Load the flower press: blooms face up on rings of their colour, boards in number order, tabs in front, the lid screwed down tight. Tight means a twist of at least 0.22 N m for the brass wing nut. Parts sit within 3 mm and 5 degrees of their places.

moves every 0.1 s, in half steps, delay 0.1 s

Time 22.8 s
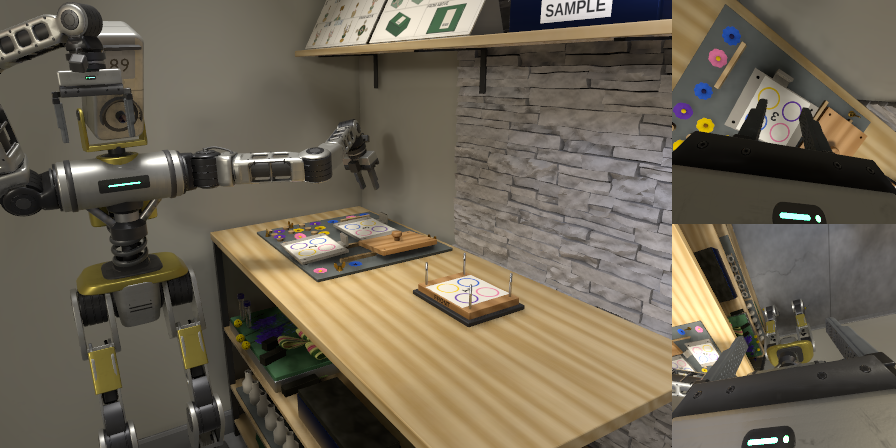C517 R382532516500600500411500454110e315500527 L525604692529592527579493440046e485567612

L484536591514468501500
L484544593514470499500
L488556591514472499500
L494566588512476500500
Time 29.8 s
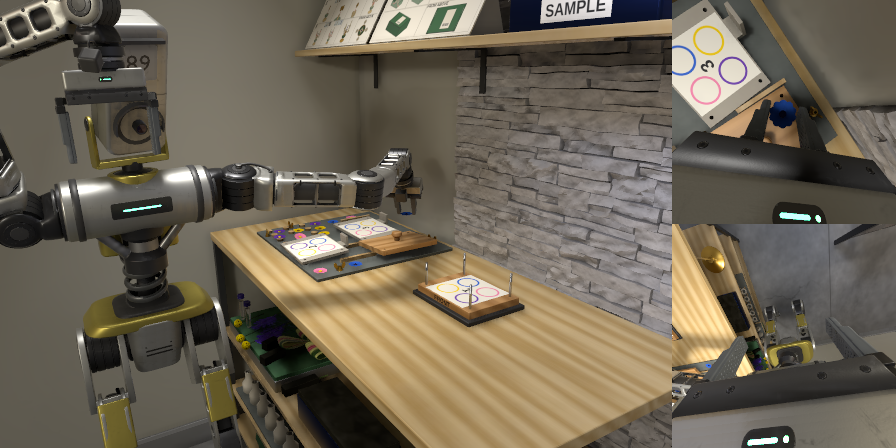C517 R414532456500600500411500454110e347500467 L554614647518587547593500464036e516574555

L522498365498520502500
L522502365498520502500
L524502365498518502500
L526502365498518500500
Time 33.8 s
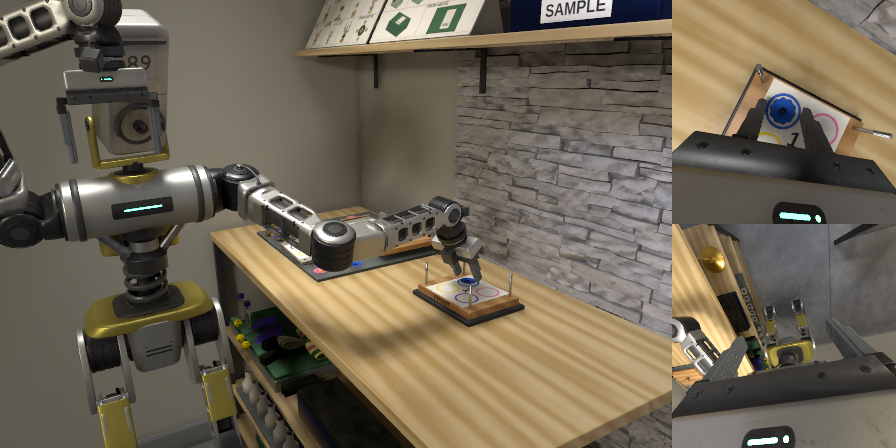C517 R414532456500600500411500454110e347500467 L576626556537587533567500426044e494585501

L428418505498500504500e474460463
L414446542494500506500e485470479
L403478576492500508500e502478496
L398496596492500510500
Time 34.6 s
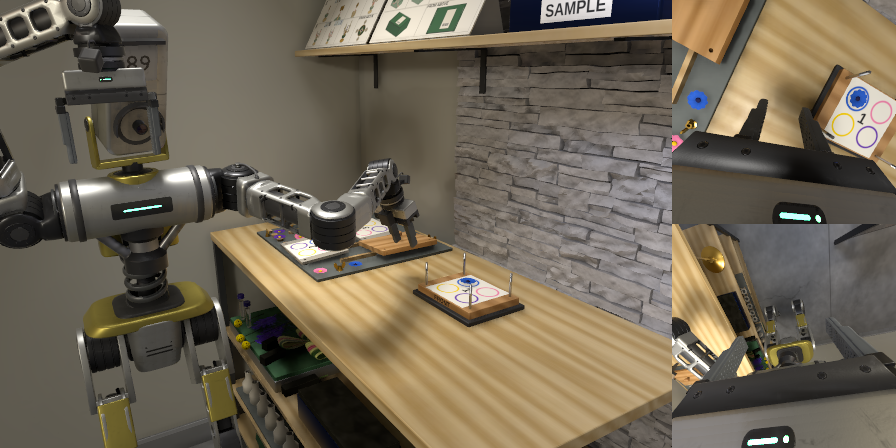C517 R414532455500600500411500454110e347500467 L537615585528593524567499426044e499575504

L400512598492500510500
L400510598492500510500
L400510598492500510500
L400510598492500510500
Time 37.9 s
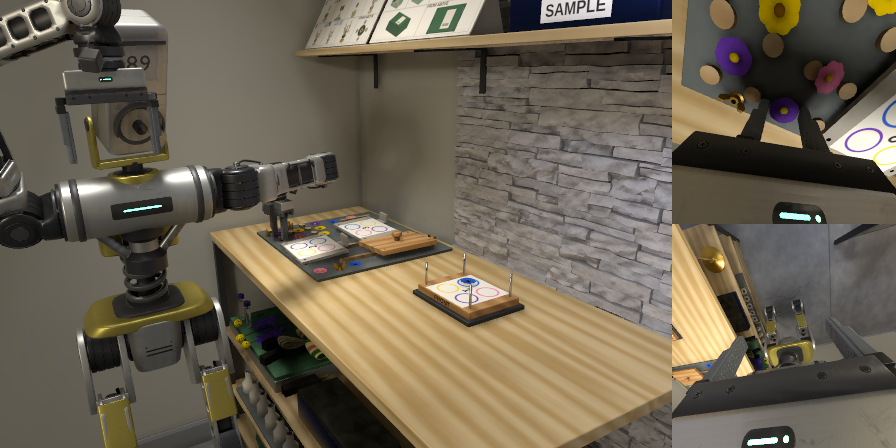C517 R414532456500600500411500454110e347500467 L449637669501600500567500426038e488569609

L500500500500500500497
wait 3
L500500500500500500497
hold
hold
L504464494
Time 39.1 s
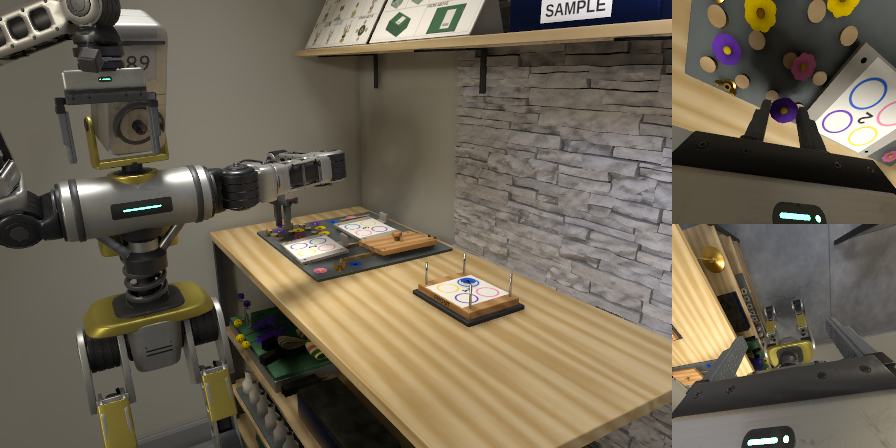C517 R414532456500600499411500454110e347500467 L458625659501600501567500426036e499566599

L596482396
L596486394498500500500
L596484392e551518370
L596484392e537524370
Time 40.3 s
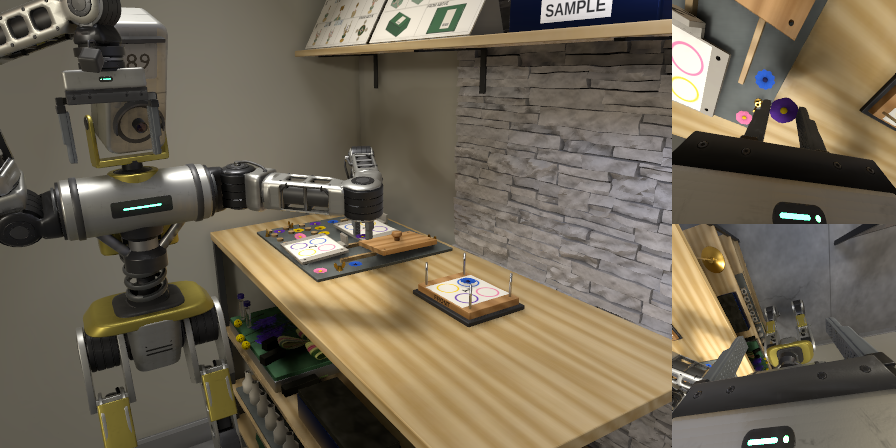C517 R414532455500600500411500454110e347500467 L520615591500600500567500426036e510570520

L596498396
L596500396
L596502394
L596502396
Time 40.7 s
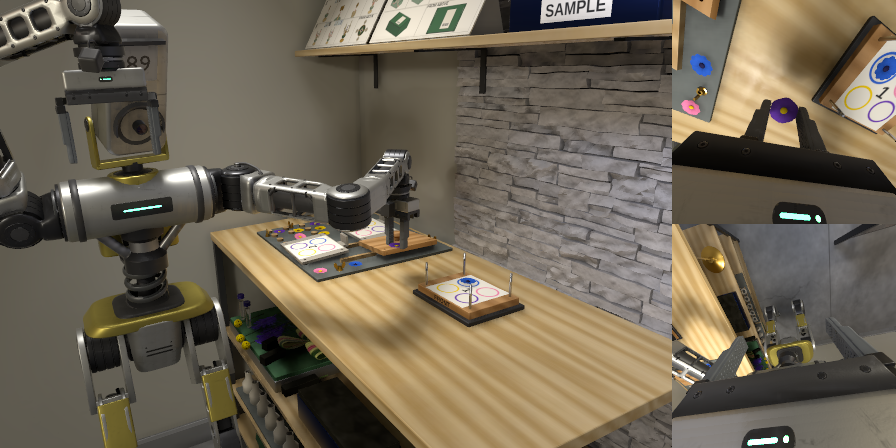C517 R414532455500600500411500454110e347500467 L541615569500600500567500426036e503570508

L596500396
L596500396
L594504398
L588516406
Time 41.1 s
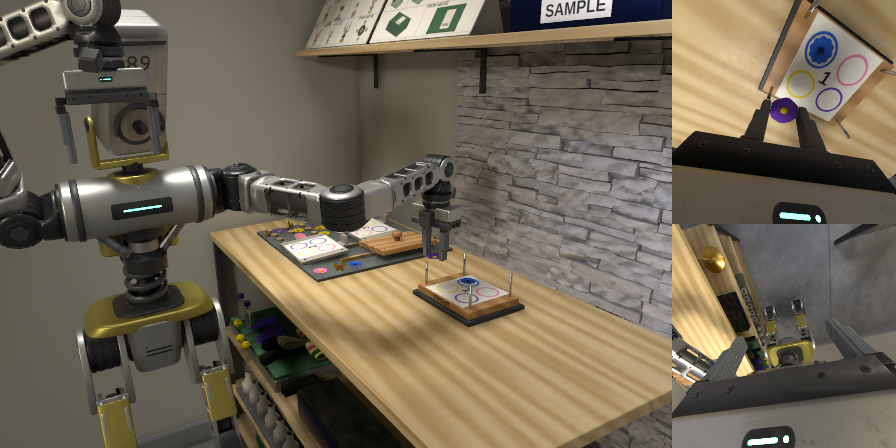C517 R414532455500600500411500454110e347500467 L561615546499600500567501426036e502569506

L579534419
L548564450
L519586483
L504576502
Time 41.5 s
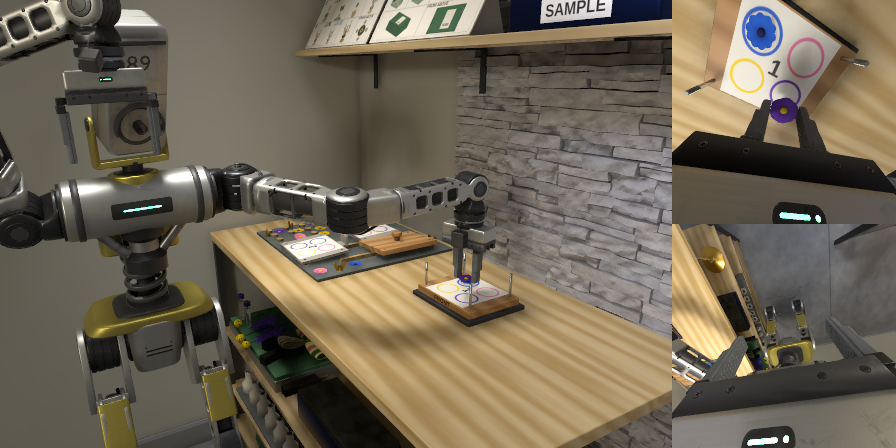C517 R414532455500600500411500454110e347500467 L572627534500600500567501426036e504574510

L500548504
L500520502
L500506502
hold
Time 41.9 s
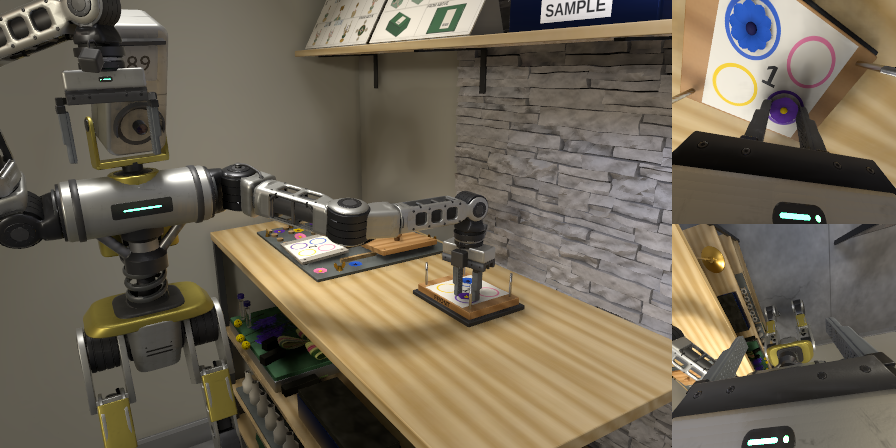C517 R414532455500600500411500454110e347500467 L572634535500600500567500426036e504577510

hold
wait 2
L500500500500500500512
hold
hold
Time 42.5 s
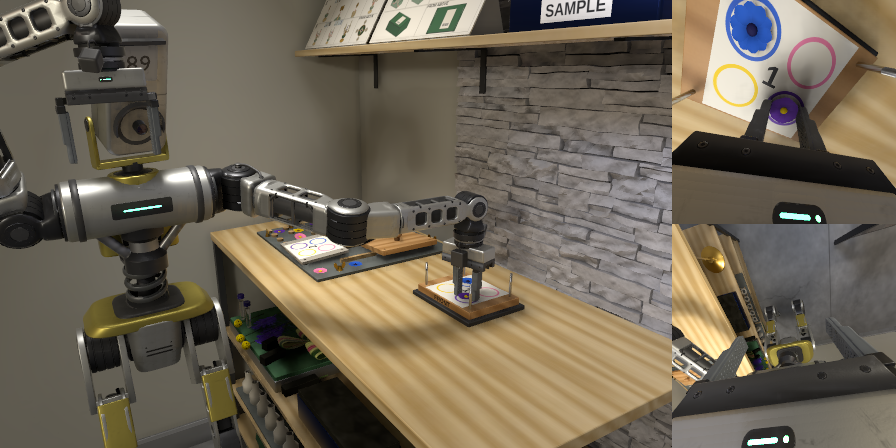C517 R414532456500600500411500454110e347500467 L572634535500600500567500426048e504578510

hold
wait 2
L500464500
L498428504500500500497
L483414529
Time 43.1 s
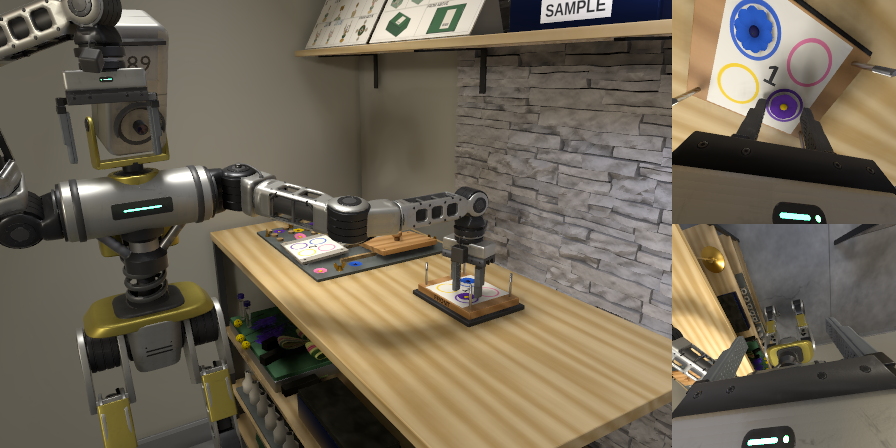C517 R414532455500600500411500454110e347500467 L572626535500600500567500426045e504574510

L464422558500502500500
L448450588500504500500
L436480609500504502500e506498510
L431496619500504502500e513502519
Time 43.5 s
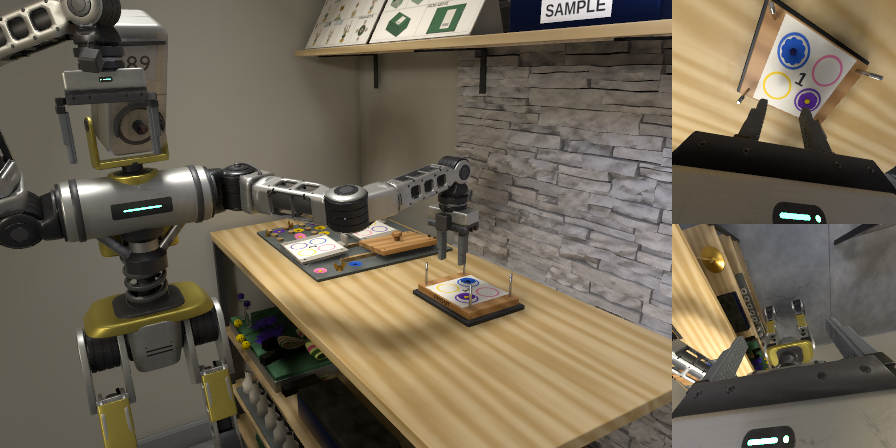C517 R414532455500600500411500454110e346499467 L561615552501600500565500424045e504570510

L429500619500506502500e517502527
L429500619
L431500619500504500500
L431502621500506500500
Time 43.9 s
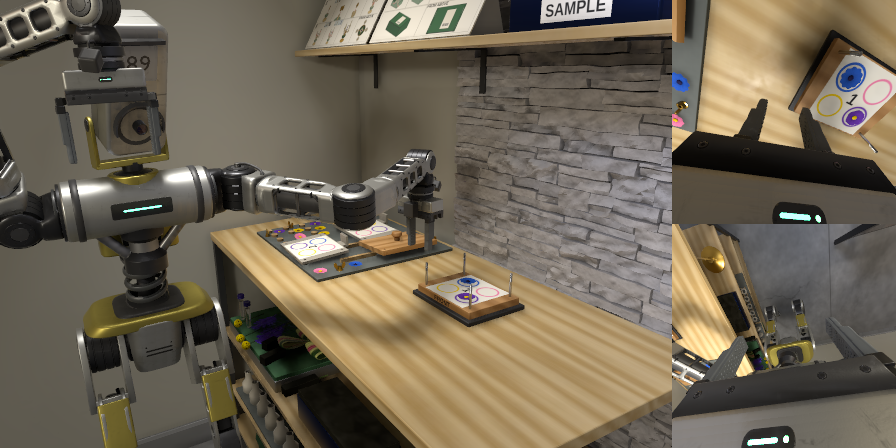C517 R414532455500600500411500454110e347500467 L546615578500600499563499422045e509571517

L431502619502506502500
L431500619502506502500
L431500619
L429502619500504500500
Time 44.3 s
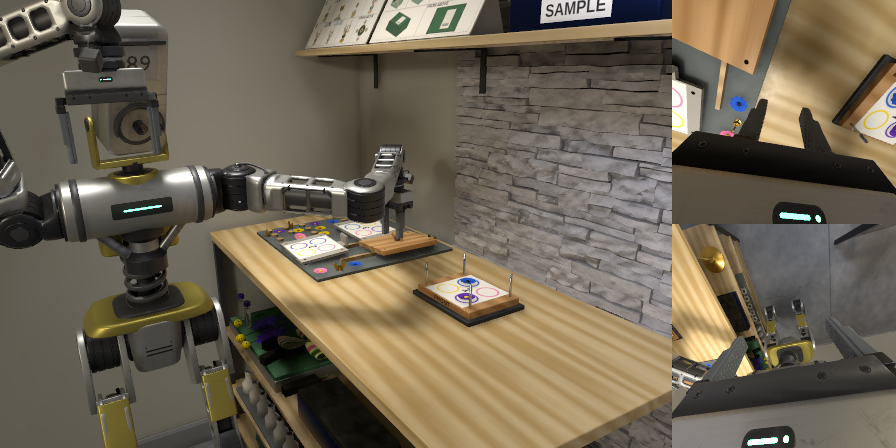C517 R414532455500600500411500454110e347500467 L531615603500600500560500420045e515571534

L429504617500506500500
L431508617502506500500
L433514617502506500500
L431516617
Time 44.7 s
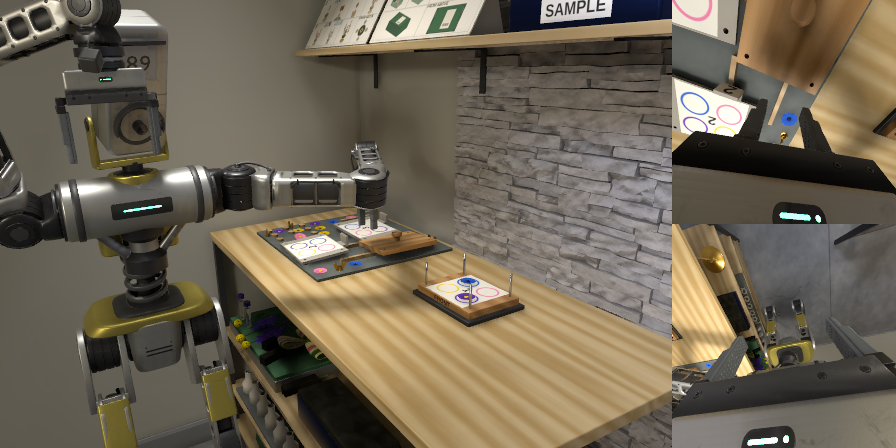C517 R414532455500600500411500454110e347500467 L516617629500600500556499417045e516570557

L431516619500504500500
L431518619500506500500
L431518617502506500500
L431518617502504500500
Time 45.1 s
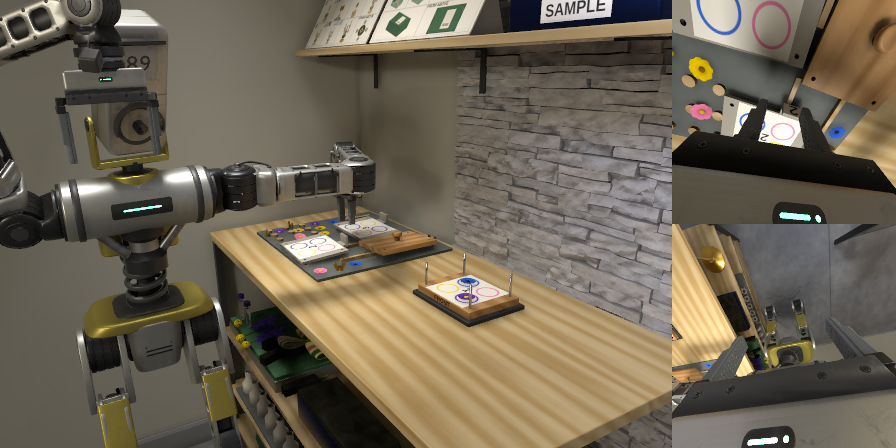C517 R414532456500600500411500454110e347500467 L501621654500600499553499415045e509567583

L433520615502504500500
L438530609502504500500
L446542592502504500500
L466546559
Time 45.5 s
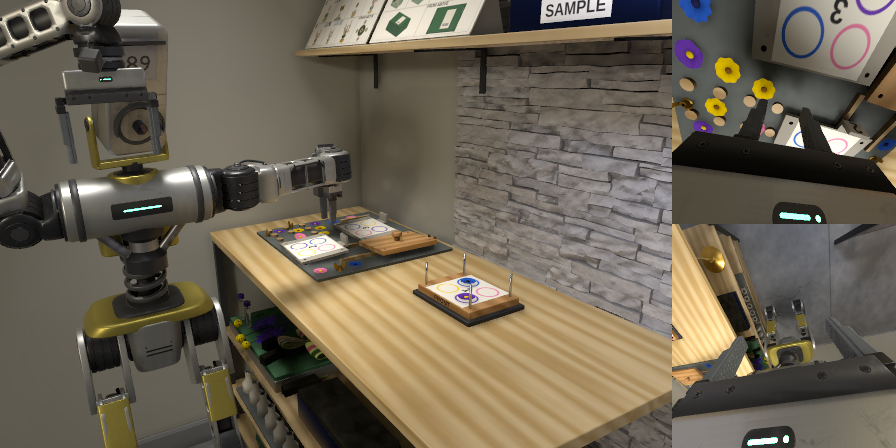C517 R414532456500600500411500454110e347500467 L487627677500600499550500414045e493567605

L487540525
L502524504
hold
L502500500
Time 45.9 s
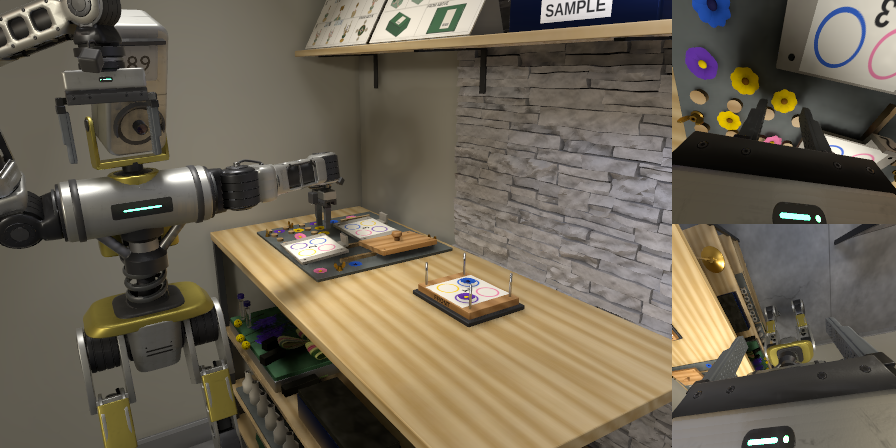C517 R414532455500600500411500454110e347500467 L486633680500600500550500414045e490569608

hold
L500504500
L500522500
L502540500
L502532500
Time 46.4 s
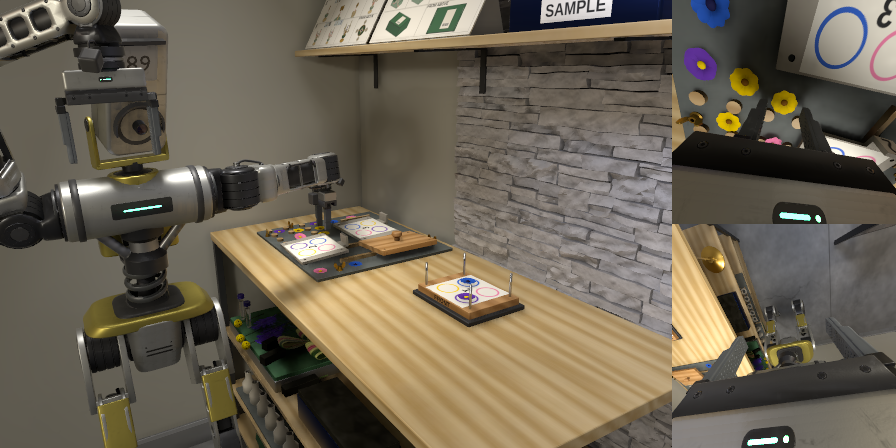C517 R414532455500600500411500454110e347500467 L486636680500600500550500414045e489570609

L500514500
hold
L500502500
L500502500500500500497
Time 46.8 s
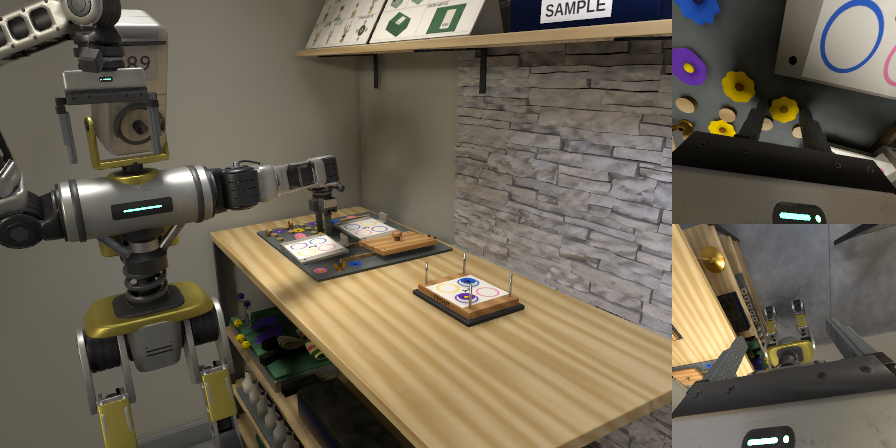C517 R414532455500600500411500454110e347500467 L486639680500600500550500414045e489571609

L500500500
hold
L500500500500500500497
hold
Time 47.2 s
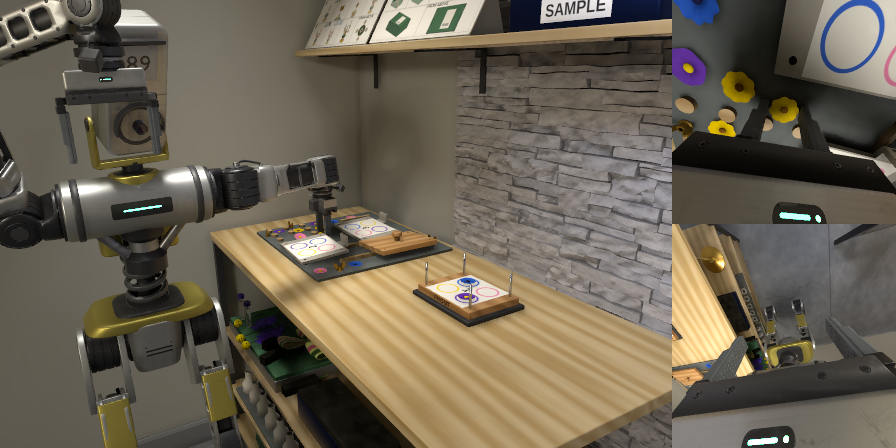C517 R414532455500600500411500454110e347500467 L486639680500600500550500414039e489571609

L500500500500500500497
hold
hold
L500500500500500500497
hold
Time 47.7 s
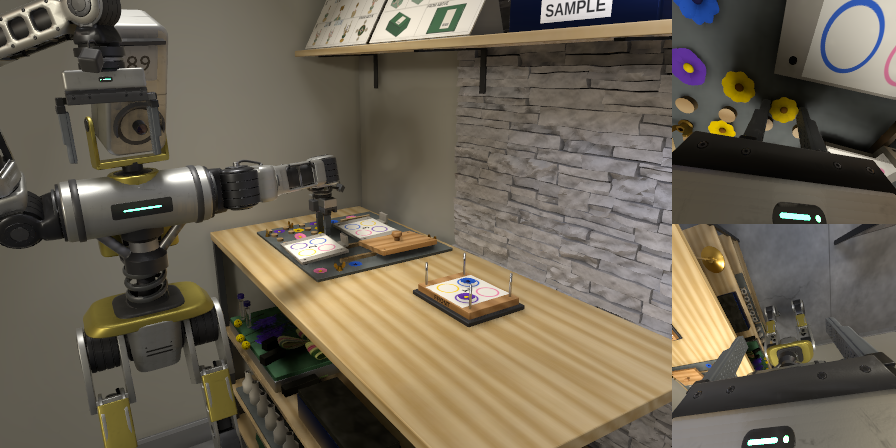C517 R414532456500600500411500454110e347500467 L486639680500600500550500414036e489571609

hold
L504466496
L509434486500502500500
L528426453500508500500
L549436418500512500500
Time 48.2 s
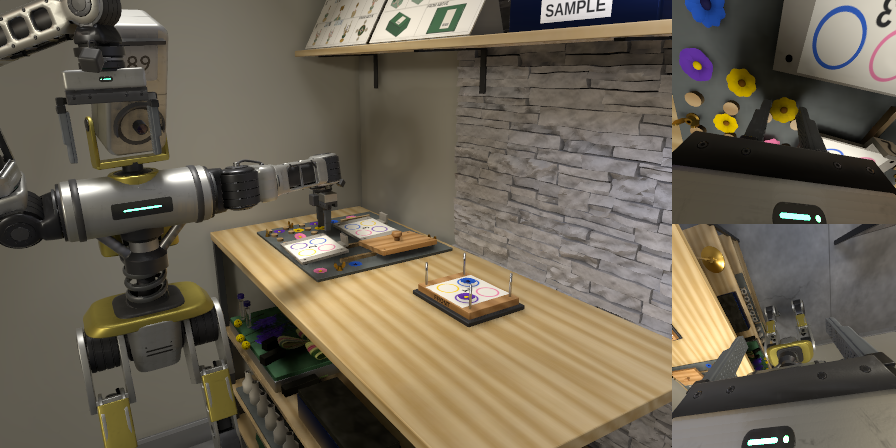C517 R414532456500600500411500454110e347500467 L487630677500600500549500413036e495567604

L564448397500516500500
L567460389498516502500
L565466387498516502500
L567468387498516500500
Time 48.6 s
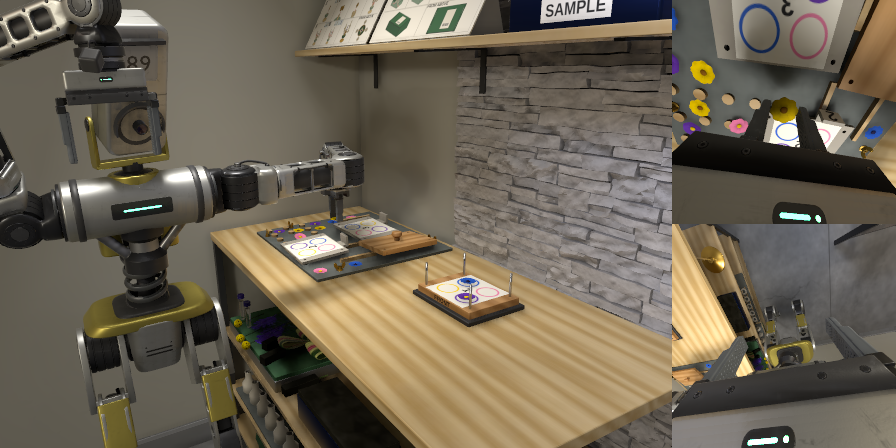C517 R414532455500600500411500454110e347500467 L500619656500600500539500408036e510567581

L567476387498516500500e534518393
L569486385498518500500
L569496385500518500500
L569498383500516500500
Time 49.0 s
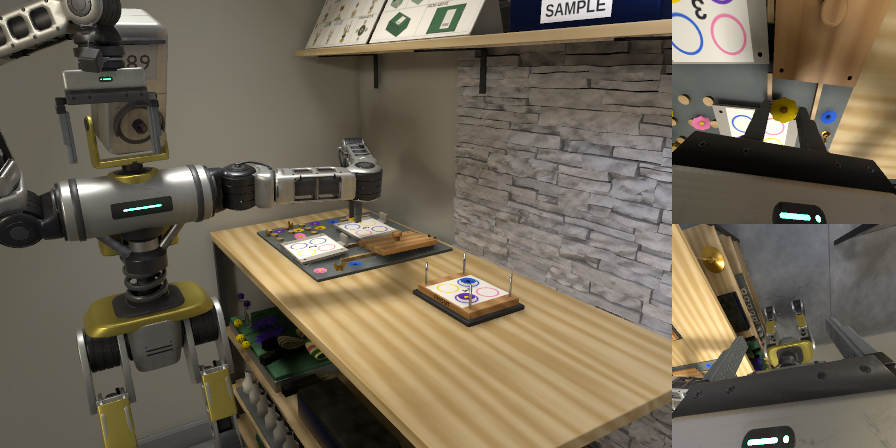C517 R414532456500600499411500454110e346499467 L515615632500600500527500404036e516571557

L569500383498516500500
L569502385498516500500e492494400
L567500387498516500500e486480404
L567498385500518500500e480484411
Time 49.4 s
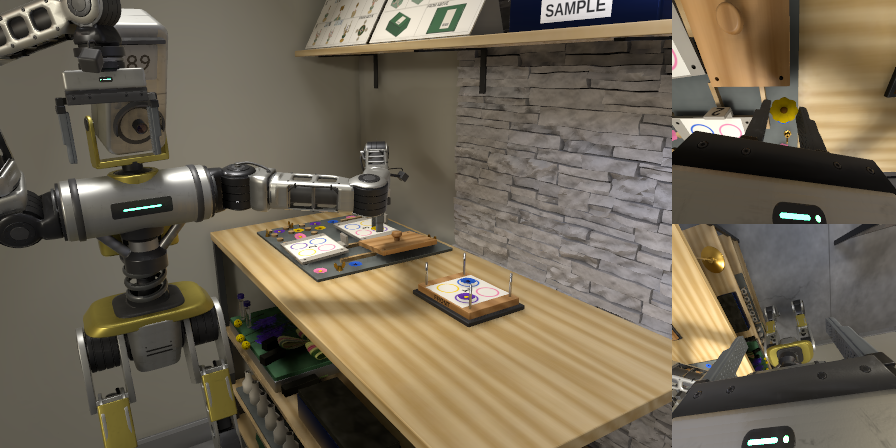C517 R414532456500600500411500454110e347500467 L530615607500600500516500401036e515570534

L569498385500518500500
L569500385500516500500
L569500387498516500500
L567502387498518500500
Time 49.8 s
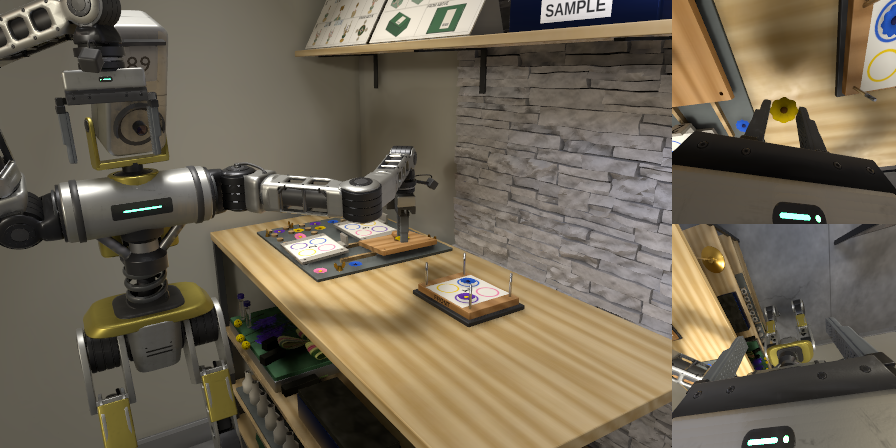C517 R414532455500600500411500454110e347500467 L545615582500600501503501400036e509570518

L567502387500518500500
L565506389500516500500
L560522401498514500500
L549542418498512498500
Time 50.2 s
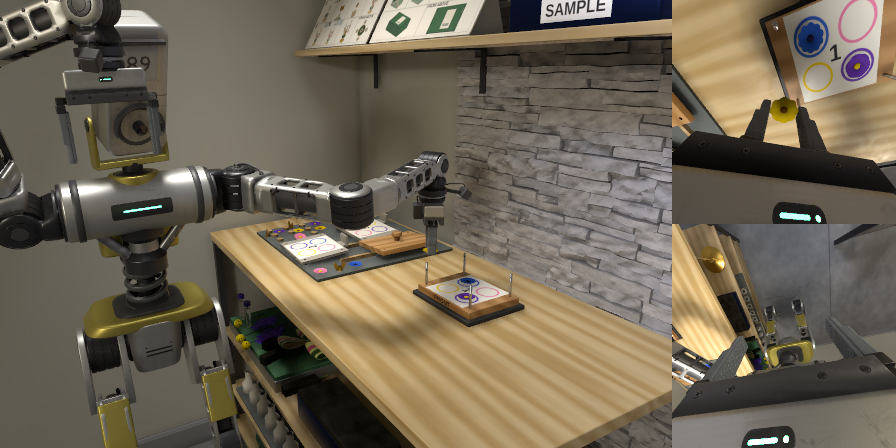C517 R414532455500600500411500454110e347500467 L559616558499600501491500400036e505570511

L530566453
L511580484500502500500
L500568500e498524502
L500542502e496514500
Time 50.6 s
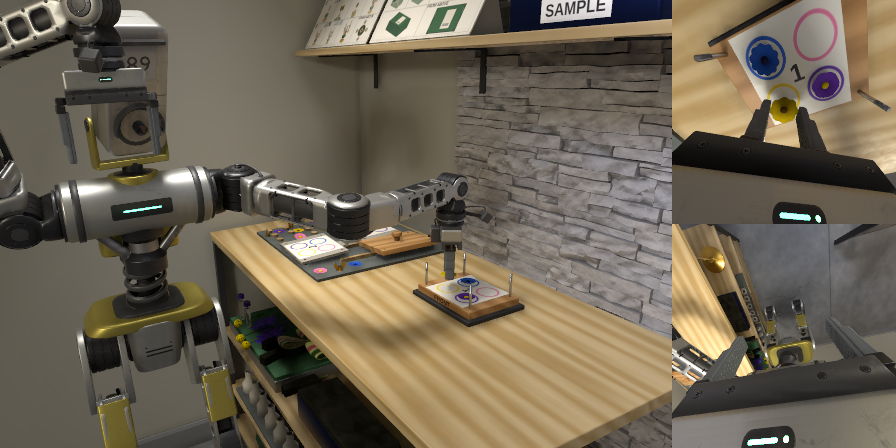C517 R414532455500600500411500454110e347500467 L564630550499600500486500401036e504577510

L500518502
hold
hold
hold
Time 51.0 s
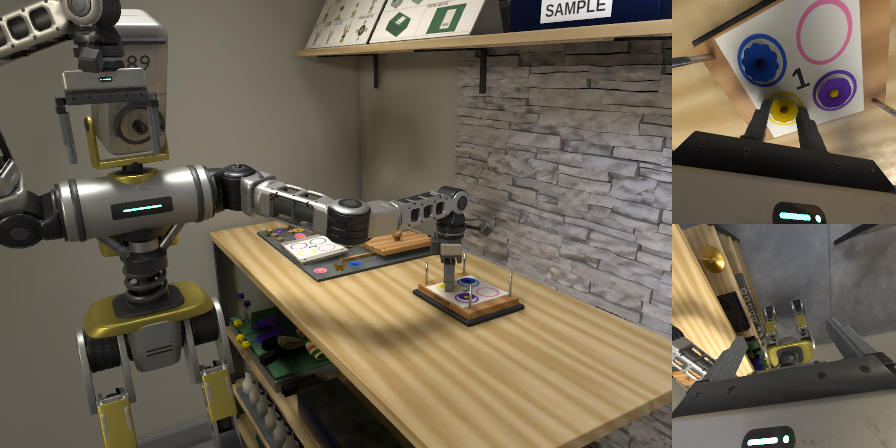C517 R414532456500600500411500454110e347500467 L564634550499600500486500401036e504578511

L500498500500500500511
hold
hold
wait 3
L500466500
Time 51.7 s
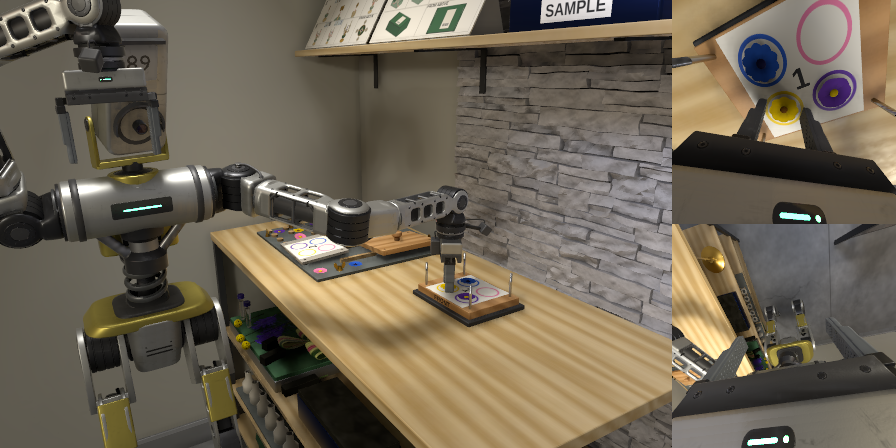C517 R414532455500600500411500454110e347500467 L564634550499600500486500401047e504578511

L496432502
L473414515500494500500
L443420532500486500500
L414448550500480500500e483480475
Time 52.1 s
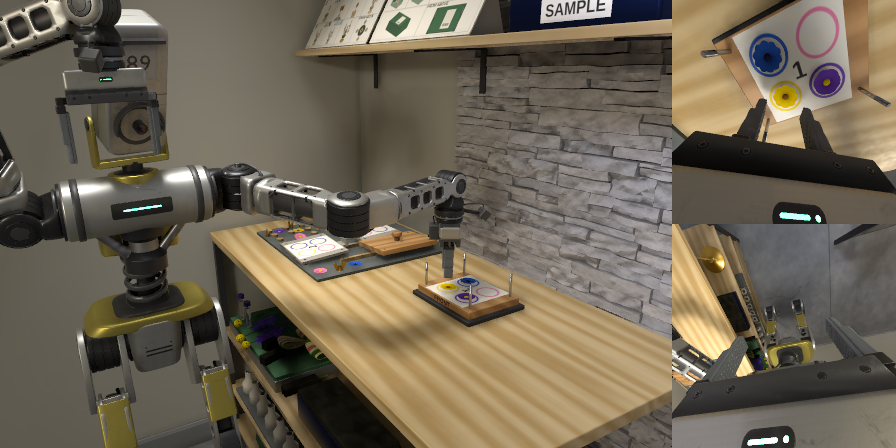C517 R414532455500600500411500454110e347500467 L560620552500600500489500401047e503571508

L394480562500474500500e483496477
L385500567500472500500e487508485
L381508567500472502500e494510492
L381514569500472502500
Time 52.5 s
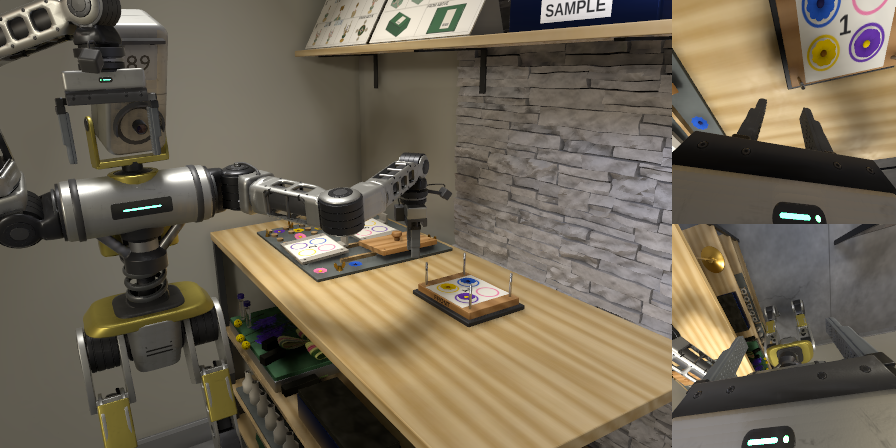C517 R414532455500600500411500454110e347499467 L538615565501600500508500400047e500571504

L383520569500472502500
L383522569500472502500
L383524569500472502500
L383524569502472502500
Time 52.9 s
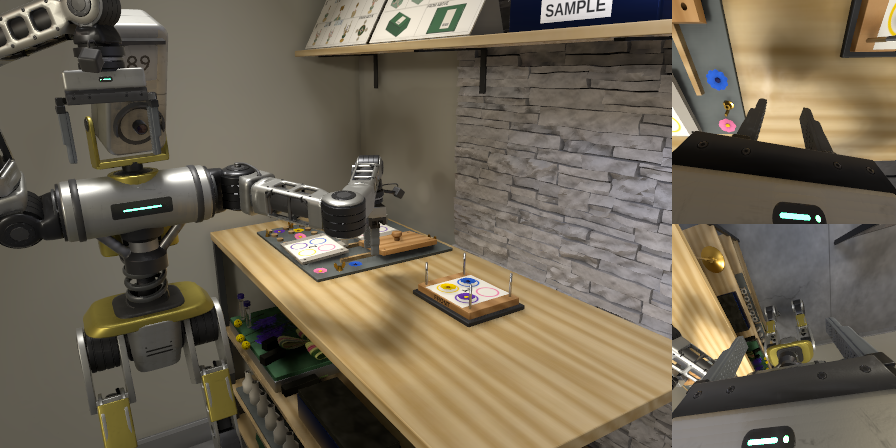C517 R414532455500600500411500454110e347500467 L513619579501600499528499404047e504573510

L385526569502472502500
L395536564500474502500
L410546554500478502500
L443548534502486502500
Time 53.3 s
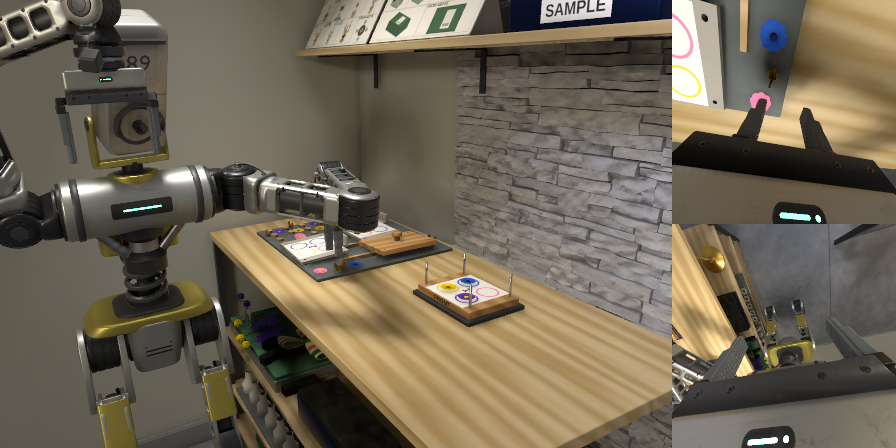C517 R414532456500600500411500454110e347500467 L490626593500600499546499411047e512574526

L477540515
L494522502
L500508500500500500500
hold
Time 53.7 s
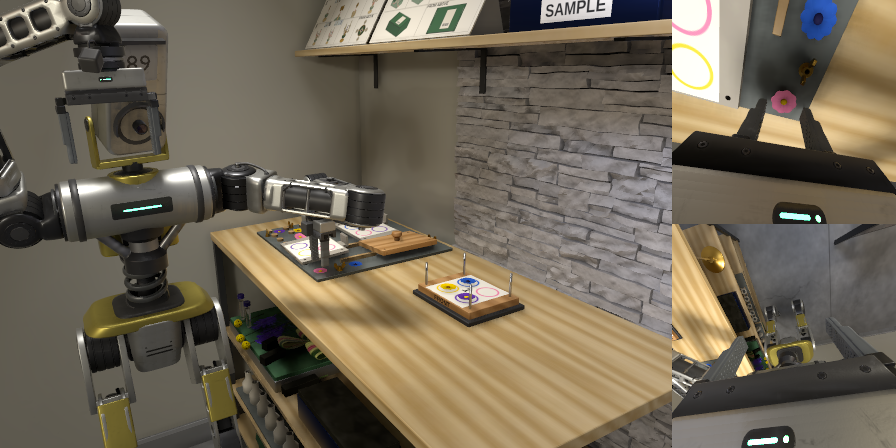C517 R414532455500600500411500454110e347500467 L485633596500600500550500413047e513575529

hold
L500522500e498510502
L500540500
L500534500
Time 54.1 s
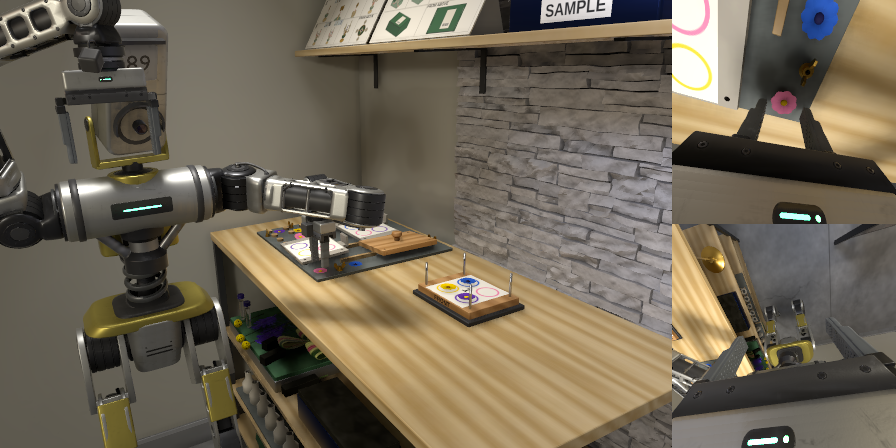C517 R414532455500600500411500454110e346499467 L485636596500600500550500413047e513576530

L500514500
hold
hold
L500500500500500500497
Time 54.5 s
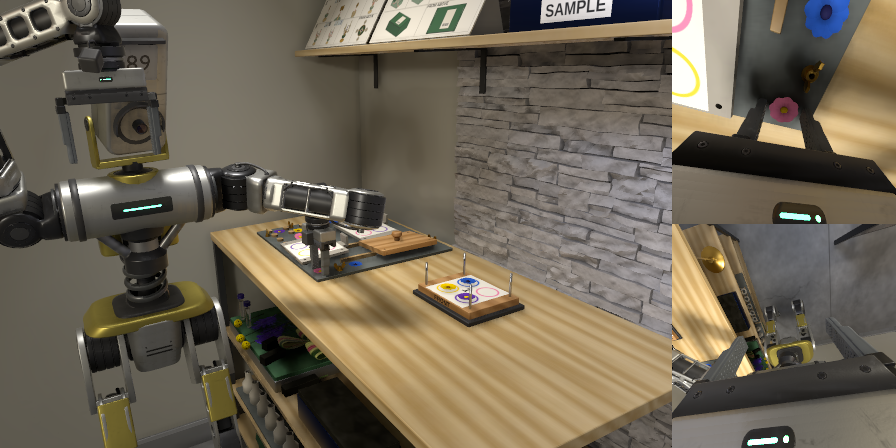C517 R414532455500600500411500454110e346499467 L485639596500600500550500413047e513576530

hold
L500500500500500500497
hold
L500500500500500500497
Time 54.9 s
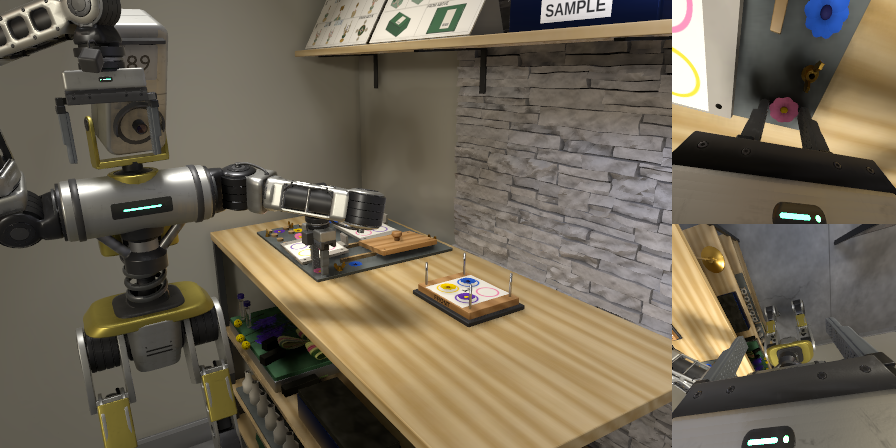C517 R414532455500600500411500454110e346499467 L485639596500600500550500413041e513576530

hold
L500500500500500500497
hold
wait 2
L506466498500500500497
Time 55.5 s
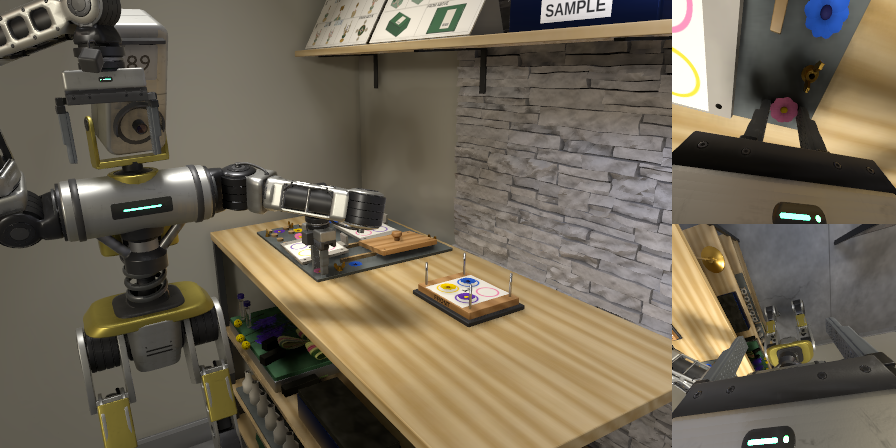C517 R414532455500600500411500454110e346499467 L485639596500600500550500413037e513576530

L518434491
L553430472500502500500
L592442452500504500500
L616456437500504500500
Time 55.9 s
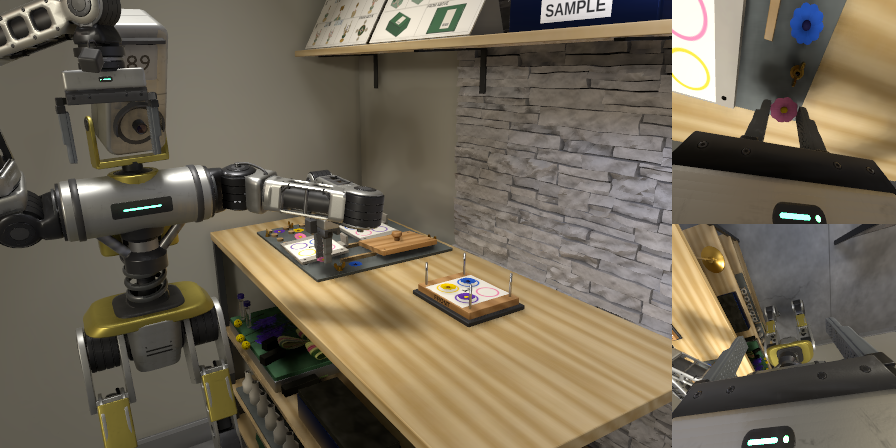C517 R414532456500600500411500454110e346499467 L492627592500600500549500413036e509574519

L619466435500504500500e461494428
L620470437498506500500
L620472437
L619474435500504498500
